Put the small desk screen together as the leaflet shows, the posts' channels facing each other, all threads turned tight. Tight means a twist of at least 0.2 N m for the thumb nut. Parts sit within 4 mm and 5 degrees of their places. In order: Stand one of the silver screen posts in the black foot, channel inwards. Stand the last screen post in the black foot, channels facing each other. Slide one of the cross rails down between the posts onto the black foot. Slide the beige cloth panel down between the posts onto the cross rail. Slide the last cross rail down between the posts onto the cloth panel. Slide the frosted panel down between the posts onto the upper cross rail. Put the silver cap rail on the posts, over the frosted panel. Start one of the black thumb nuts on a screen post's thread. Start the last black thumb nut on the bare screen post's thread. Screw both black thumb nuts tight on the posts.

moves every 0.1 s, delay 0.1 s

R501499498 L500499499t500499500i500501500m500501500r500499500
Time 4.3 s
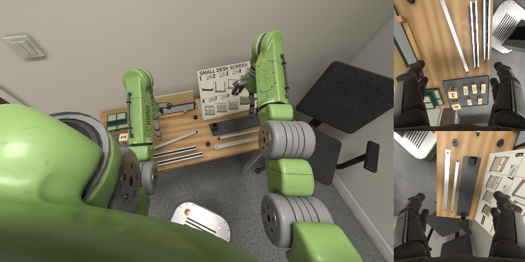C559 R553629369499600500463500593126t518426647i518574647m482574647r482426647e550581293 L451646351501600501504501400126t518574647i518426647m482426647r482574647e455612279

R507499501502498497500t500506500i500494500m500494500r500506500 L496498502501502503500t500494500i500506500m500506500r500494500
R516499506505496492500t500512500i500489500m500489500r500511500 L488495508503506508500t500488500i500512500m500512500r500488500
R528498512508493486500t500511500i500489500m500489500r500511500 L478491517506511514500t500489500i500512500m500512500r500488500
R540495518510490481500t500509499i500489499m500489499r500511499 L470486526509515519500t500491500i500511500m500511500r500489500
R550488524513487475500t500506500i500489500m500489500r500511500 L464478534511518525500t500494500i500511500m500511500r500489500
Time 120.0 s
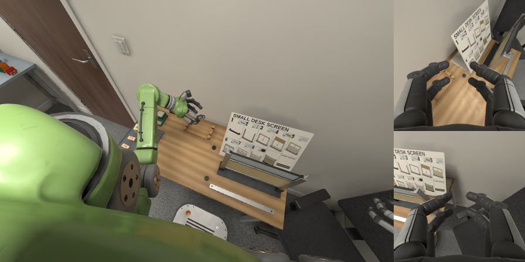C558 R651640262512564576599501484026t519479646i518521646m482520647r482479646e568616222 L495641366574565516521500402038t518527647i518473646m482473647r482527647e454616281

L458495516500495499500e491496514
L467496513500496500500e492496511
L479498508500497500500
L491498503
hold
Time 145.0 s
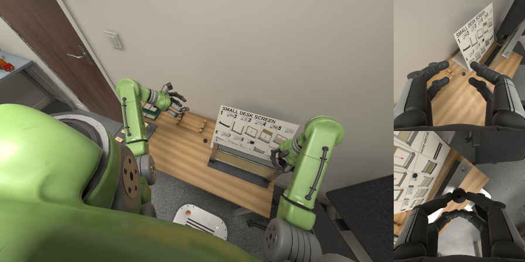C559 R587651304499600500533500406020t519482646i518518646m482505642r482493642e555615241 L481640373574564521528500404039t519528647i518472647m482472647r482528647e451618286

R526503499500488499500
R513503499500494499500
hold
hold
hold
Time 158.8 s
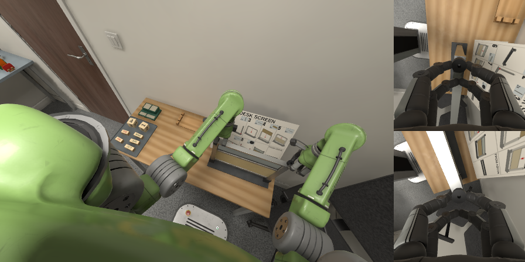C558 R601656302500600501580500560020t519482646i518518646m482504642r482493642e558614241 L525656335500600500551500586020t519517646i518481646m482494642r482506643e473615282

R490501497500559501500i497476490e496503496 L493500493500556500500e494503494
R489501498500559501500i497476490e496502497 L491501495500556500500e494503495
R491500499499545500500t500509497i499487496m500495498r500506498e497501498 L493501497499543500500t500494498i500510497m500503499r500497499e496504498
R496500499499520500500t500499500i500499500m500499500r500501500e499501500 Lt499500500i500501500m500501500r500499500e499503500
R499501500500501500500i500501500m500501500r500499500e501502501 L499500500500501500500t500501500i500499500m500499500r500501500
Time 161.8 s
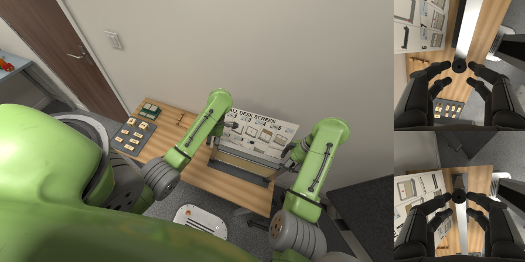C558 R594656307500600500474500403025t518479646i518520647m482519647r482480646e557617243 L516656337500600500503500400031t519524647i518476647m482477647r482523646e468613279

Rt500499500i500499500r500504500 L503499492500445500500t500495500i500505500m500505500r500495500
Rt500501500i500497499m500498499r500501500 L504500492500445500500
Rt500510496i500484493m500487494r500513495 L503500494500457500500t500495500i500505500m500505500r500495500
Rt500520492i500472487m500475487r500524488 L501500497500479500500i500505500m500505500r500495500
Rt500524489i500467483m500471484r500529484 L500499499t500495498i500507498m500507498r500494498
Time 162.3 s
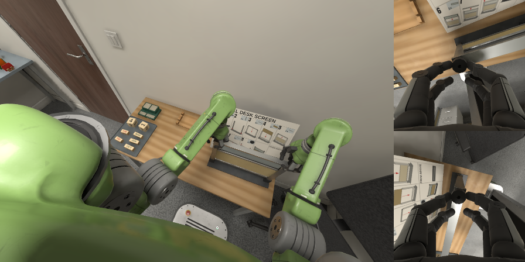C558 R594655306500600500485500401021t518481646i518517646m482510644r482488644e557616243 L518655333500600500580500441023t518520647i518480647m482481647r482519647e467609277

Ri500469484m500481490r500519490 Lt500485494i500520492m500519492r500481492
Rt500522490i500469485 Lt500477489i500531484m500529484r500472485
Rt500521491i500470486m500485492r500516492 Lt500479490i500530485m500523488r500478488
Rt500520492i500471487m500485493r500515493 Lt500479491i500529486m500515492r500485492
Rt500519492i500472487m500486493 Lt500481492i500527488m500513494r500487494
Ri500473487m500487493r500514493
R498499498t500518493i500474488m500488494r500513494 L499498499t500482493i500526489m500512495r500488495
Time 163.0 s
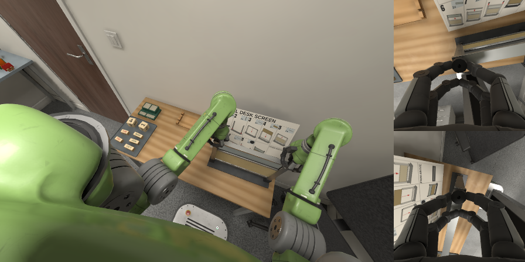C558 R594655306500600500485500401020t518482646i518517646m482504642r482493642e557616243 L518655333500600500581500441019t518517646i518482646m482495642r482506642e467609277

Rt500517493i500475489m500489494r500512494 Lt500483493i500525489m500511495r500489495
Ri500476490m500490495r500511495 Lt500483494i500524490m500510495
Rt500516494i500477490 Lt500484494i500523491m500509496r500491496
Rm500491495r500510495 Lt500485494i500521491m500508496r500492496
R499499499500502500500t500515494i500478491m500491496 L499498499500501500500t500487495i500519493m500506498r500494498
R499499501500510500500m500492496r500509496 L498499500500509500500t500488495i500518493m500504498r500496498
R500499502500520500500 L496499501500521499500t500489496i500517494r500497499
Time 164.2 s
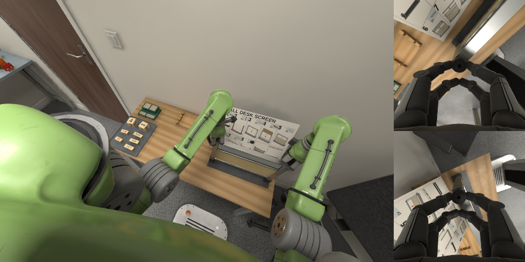C559 R595655309500600500417500445020t518481646i518517646m482504642r482493643e558610244 L516655337500600500508500400020t519518647i518482647m482494643r482507643e469614280

R507499501500556500500 L502499508500559500500e506503509
R507499499500555500500 L504499507500558500500i500515494m500503499r500497499e506499508
R507499497500555500500e501493500 L505499506500558500500e506497507
R507499495500555500500e501500501 L507498504500559500500e506497506
R506499494500556500500e502502501 L508499502500559500500e506498505
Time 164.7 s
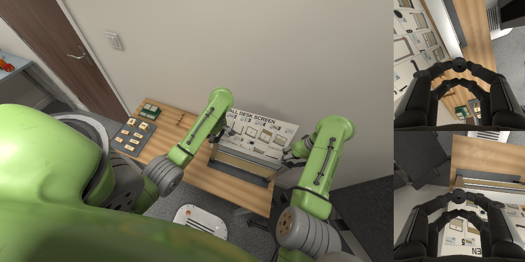C559 R600657309500600500411500545020t518481646i518517647m482504642r482493643e559607244 L518657341500600500415500448020t519518647i518482647m482494643r482507643e472616284

R505499493500556500500e501502500 L509499500500559499500e505498504
R503499492500556500500e501502499 L508498498500559499500e505498503
R501499491500556500500e500502499 L508499496500559500500e504499502
R500499491500556500500e500502498 L507499495500559500500e504499501
R498499491500556500500e500502499 L506498493500558500500e502500499
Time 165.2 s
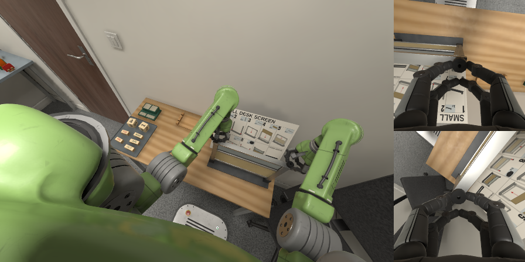C559 R602657305500600500495500600020t518481646i518517646m482504642r482493643e558608242 L523656341500600500415500553020t519518647i518482647m482494643r482507643e474614285

R496499491500556500500e499502498 L504498492500559499500e501501498
R494499492501556500500e498502498 L502499491500559499500e499500496
R493499493501556500500t501514495i500480492m500493497r500508497e498501498 L501499490500558500500e499500496
R492499494500556500500e498501499 L499499490500558500500e498501495
R491499495500556500500e499501499 L497499490500559500500e496502494
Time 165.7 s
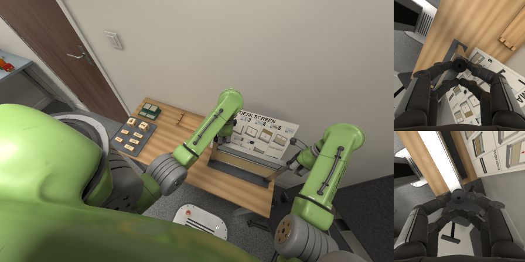C558 R600656301500600500590500544020t518481646i518517647m482505642r482493643e556609239 L525656336500600500520500598020t519518647i518482647m482494643r482507643e473615283

R490499497500556500500r500508496e498501499 L494499491500559500500e495502494
R490499499500556500500i500481493m500493497e498501498 L493499492500559500500e495503495
R491499501501556500500t500513495m500494497r500507497e499501500 L491499494500559500500e495503495
R492499502501552500500t500510496i500486495m500495498r500505498 L491499495500555500500t500492497i500512496m500502499r500498499e495504496
R495499501500531500500t500503499i500495498m500498499r500502499 L494499497500532500500t500497499i500504499m500501500r500499500
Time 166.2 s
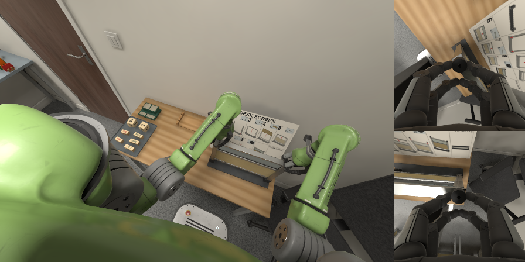C558 R596656302500600501589500454020t519481646i518518647m482505643r482493643e554609238 L522656333500600500593500536020t519518647i518482647m482494643r482507643e470617280

R498499500500509500500t500499500i500500499m500501500r500499500 L498499499500509500500t500501500i500499500m500499500r500501500
R500499499500496500500t500499500i500501500m500501500r500499500 L500499500500496500500t500501500i500499500
R501499498500488500500t500498500i500501500m500502500r500498500 L501499500500488500500t500502500i500498500m500498500r500502500
R503499497500470500500t500498500i500502500m500502500r500498500 L503499501500470500500t500502500i500498500m500497500r500503500
R506499497500453500500t500495500i500504500m500508501r500493501 L505499503500453500500t500505500i500495500m500492501r500508501
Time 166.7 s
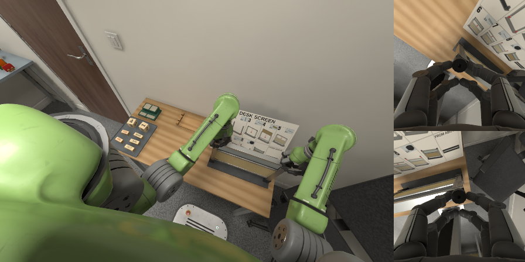C558 R596657302500600500587500451025t519479647i518520647m482507643r482491643e555611238 L522657333500600500594500533025t519521647i518479647m482492643r482508643e471616280

R507500498500447500500i500505500m500513503r500489502 L506499505500446500500i500497500m500488502r500511502
R507500499500445500500t500498500i500503500m500513503r500489503 L505500506500445500500m500489503r500511503e505494505
R508499501500445500500t500501500i500501500m500510502r500492502e504507504 L503500507500445500500t500499499m500491502r500508502e505498506
R507499503500445500500m500506501r500495501e503499504 L501499507500445500500r500505501e504498506
R506498504500444499500e503496504 L500498507500445500500t500499500r500503501e503498505
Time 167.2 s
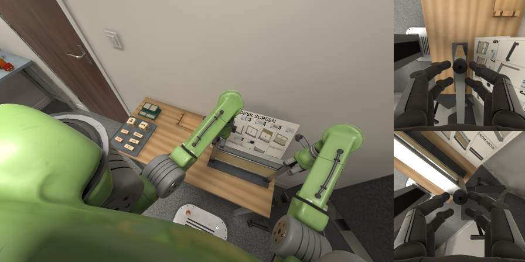C559 R600655302500600500588500548033t519476647i518524647m482521646r482479646e557612241 L525655336500600500522500598032t519524647i518476647m482479646r482521646e473611283

R504500505500445499500 L498499507500445500500e502498505
R503499506500445500500e503504505 L496499507500444500500e501499504
R502499508500444500500e503499504 L494499507500444500500e501500504
R500499508500444500500e502496504 L493500505500445500500e499499502
R498499507500445500500 L492500504500445500500e498499501
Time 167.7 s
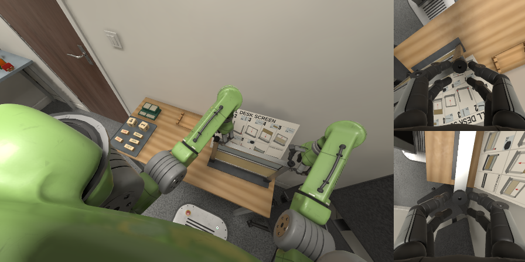C558 R602656305500600500502500600032t519476647i518524647m482523646r482477646e560612244 L524655340500600500426501568032t519524647i518476647m482477646r482523647e473611284

R496499507500445500500 L491499502500445500500
R494499506500445499500e501504506 L491499500500445500500
R493498505501446499500 L491499499500445500500
R492499504500445500500 L491500497500445500500
R492500502500445500500 L492500495500445500500
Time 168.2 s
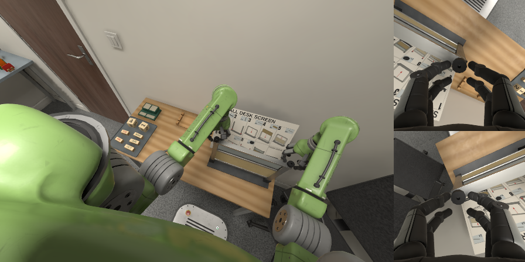C558 R599656309500600500410500543032t519476647i518524647m482523646r482477646e560616247 L519656341500600500408500461032t519524647i518476647m482477646r482523647e470607282

R492499501500445500500e496496498 L493499494500445500500e498520498
R491499499500445500500e495492496 L494499493500445500500
R491499497500445500500 L495499492500445500500
R492499495501445499500 L497499491500444500500
R492500493500444499500e495501493 L498501490499444500500e499514497
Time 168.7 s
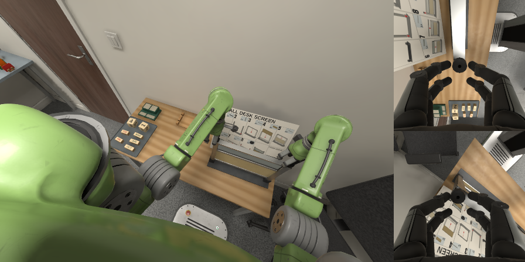C559 R596656309500600500412500453032t519476647i518524647m482523646r482477646e558617245 L516656338500600500478500403032t519524647i518476647m482477646r482523647e468609279

R494499493500445500500e496496493 L501499490500445500500
R495500493500445500500t500503500i500496500m500498501r500502501 L502499492500445500500t500497500i500504500m500502501r500497500
R497499492500445500500t500505500i500494500m500496501r500504501 L504499493500445500500t500495500i500506500m500504501r500495500
R498500491500449500500t500505500r500505500 L504500493500448500500t500495500m500505500r500495500
R500499494500468500500t500505500i500494500m500494500r500506500 L503499495500468500500t500494500i500506500m500506500r500495500
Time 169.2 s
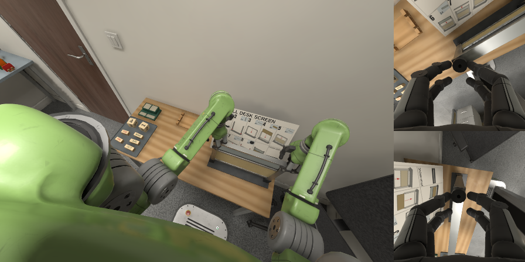C558 R593656306500600500496500400025t519479647i518521647m482521647r482479647e556619242 L518656334500600500573500431025t519521647i518480647m482479647r482520647e467609277

R500500497500488500500t500504499i500493498m500493498r500507498 L501499498500489500500t500495498i500508497m500507497r500494498
Rt500514494i500479491m500481491r500519492 Lt500486494i500521491m500519492r500481492
Rt500522490i500469484m500472485r500528485 L499500500t500479489i500532483m500528485r500472485
Rt500520491i500471486m500479489r500521489 Lt500481491i500529486m500521489r500479489
Ri500472487m500486494r500514494 Lt500481492m500514494r500486494
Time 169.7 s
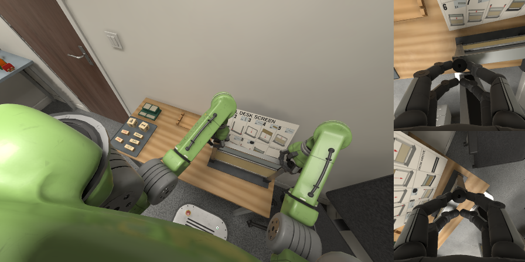C559 R593656305500600501515501401020t519482646i518518646m482505641r482495641e556620242 L518656333500600500584500446019t519518646i518482646m482495641r482506641e467609277

R499499499500502500500t500518493i500474489m500489496r500512495 L499499499500501500500i500527488m500513495r500487495
R499499501500510500500t500517493i500475489r500511495 L498499500500509500500t500482493m500512495
R499499503500521500500t500516494i500476490m500490496r500510495 L496499501500521499500t500483493i500526488r500488494
R500499505500537500500t500515494i500478491m500492496r500508496 L495499504500538499500t500484494i500524490m500510495r500490495
R501499507500551500500t500514495i500479492m500493497r500507497 L495499506500552500500t500485494i500523490m500509495r500491495
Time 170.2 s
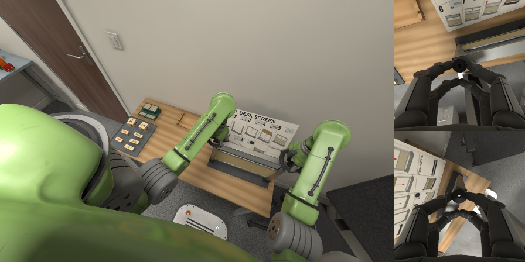C558 R593656306500600500492500400020t519482646i518518647m482506642r482494642e557617243 L517656334500600500570499428020t519518646i518482646m482495642r482506643e467611278

R503499508500557500500i500480492m500494497r500506497 L496499508501557500500i500522491m500508496r500492496
R505499507500558500500t500513495 L497499508501558500500t500486495i500521492m500507497r500493497
R507499505500558500500i500481493m500495498r500506498e504491506 L499499508500559500500i500520492e506512510
R508499503500558500500t500512495i500482493r500505498e505496506 L502499508500559500500m500506497r500494497e507506510
R508499501500559500500m500496498e505499505 L504499508500559500500t500487495i500519492e506500509
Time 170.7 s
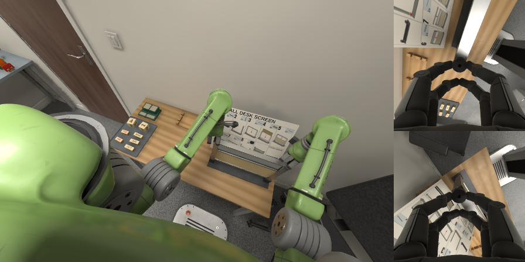C559 R596655310500600500409500460020t519482647i518518647m482506643r482494643e559611245 L517655339500600500469500405020t519518646i518482647m482494643r482506643e470615282

R509499500500559500500t500512496e504498503 L505499506500559500500i500519493m500505498r500495498e506497507
R508499497500558500500i500483494r500504498e504498502 L507499504500559500500t499488496i500518494e506497506
R508499495500558500500e503499500 L508499503501559500500m500504498e506497506
R507499493500558500500e502500499 L508499501501559500500r500496498e506499505
R505499492500558500500t500511496i500483494m500497499e501501498 L508499499500559500500i500517493e505500504
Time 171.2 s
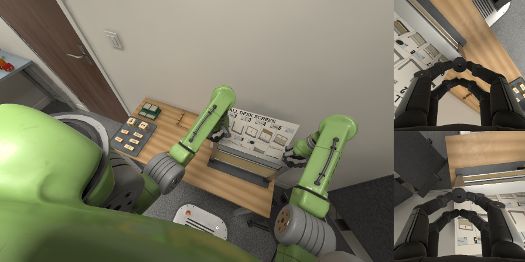C559 R601656309500600500423500564021t518482647i518518647m482506643r482493643e560611245 L520656342500600500401500485020t518518647i518482647m482494643r482506643e473614285

R503499491500559500500i500484494r500503498e500502497 L508499497500560500500t500489496i500516494m500503499r500497499e505499503
R502499490500559500500t500510496m500498499r500503499e499503496 L507500495500559500500t500490496i500515494m500502499r500498499e504499501
R500499490500558500500e498503495 L506499493500559500500e502499499
R497499490500559500500 L505499491500560499500i500514495m500501499r500499499e502502498
R495499491500559500500e497495496 L503500491500559499500e500503497
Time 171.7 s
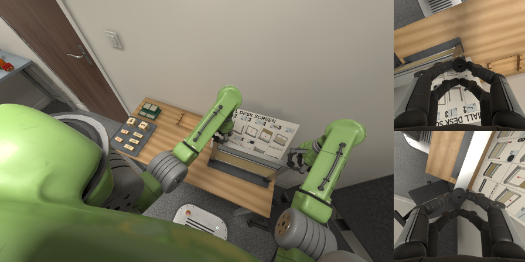C559 R603655304500600500522500598021t518482647i518518647m482506643r482493643e559611242 L525655340500600500444500583020t518518647i518482647m482494643r482507643e474614284

R494500491500558500500e496506494 L501499490500559500500e498500496
R492499493501558500500e496508494 L499499490500559500500t500489496i500516494m500503499r500497499e497500495
R491499494500558500500 L497499490500559500500i500517494m500504499r500496499e497503495
R490499497500558501500e497494497 L495499491500559500500t500488495i500517493m500505498r500495498e496503494
R489500499500559501500e499498499 L493500492500559500500m500504498r500496498e495502494
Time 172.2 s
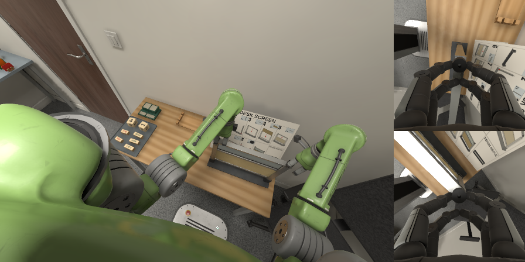C558 R599656301500600500597500524021t518482647i518518647m482507643r482493643e556612239 L525656335500600500550500587020t518518647i518482647m482494643r482507643e472615282

R490499500500559500500 L491500494500559500500t500489496e495504495
R491499501500554500500t500508497i500488496r500502499 L491499495500554500500t500492497i500512496m500502499r500498499
R494500501500533500500t500503499i500496499m500499500r500501500 L494499497500533500500t500497499i500504499m500501500r500499500
R497499500500509500500t500499500i500501500m500501500r500499500 L498500499500509500500t500501500i500499500m500499500r500501500
R500499499500495500500t500499500i500501500m500502500r500499500 L500499500500495500500t500501500i500499500m500499500r500501500
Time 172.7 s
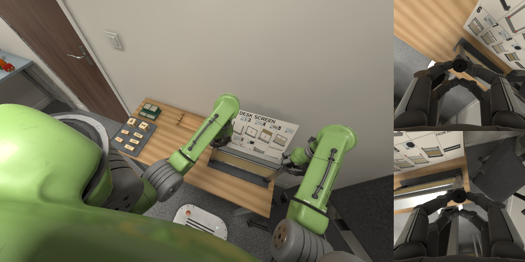C558 R595657301500600500583500444022t518482647i518519647m482507643r482493643e555610238 L522656332500600500598500520022t518519647i518481647m482493643r482507643e471618280

R502500499501487500500t500498500i500501500m500502500r500498500 L501499500500487500500t500502500i500498500m500498500r500502500
R504499498501471500500t500498500i500502500m500503500r500497500 L504500501500471500500t500502500i500498500m500497500r500503500
R506499497500454499500t500495500i500505500m500508501r500492501 L506500503500454500500t500505500i500495500m500492501r500508501
R507499499500446499500t500496500i500505499m500511502r500489502 L505499505500446500500t500503499i500496499m500489502r500511502
R508500500500444500500t500498500i500502499m500511503r500489502 L504499506500444500500t500501500i500498500m500489503r500511503
